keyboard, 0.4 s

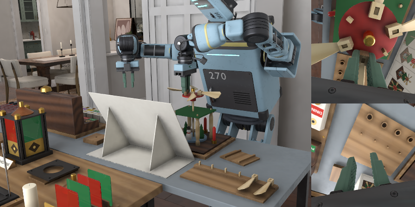R -147 318 1732, 0 100 0, 100 0 -1, 26. L 122 312 1515, 0 100 0, -62 0 -79, 14. Base. Camera 551, -1 24 97, 100 4 0

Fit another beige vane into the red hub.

L> z15
